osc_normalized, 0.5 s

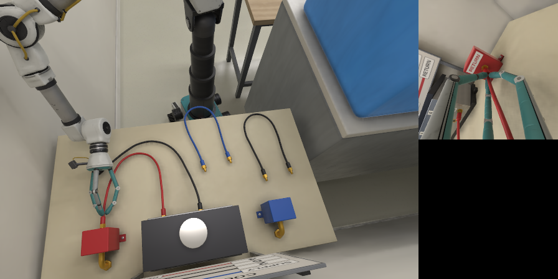R 523 -618 911, 93 -27 -25, -24 7 -97, 5, tips 0 -9 200, 7 5 200, -8 5 200. Base. Camera 731 -354 1716, -35 21 -91, 42 90 5

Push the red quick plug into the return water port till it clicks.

[0.126, -0.028, 0.023, -0.001, -0.006, 0.000, 0.75, 0.000, 0.020, -0.011, -0.024, -0.015, -0.018, 0.026, -0.014, -0.016, -0.002, 0.002, -0.002]
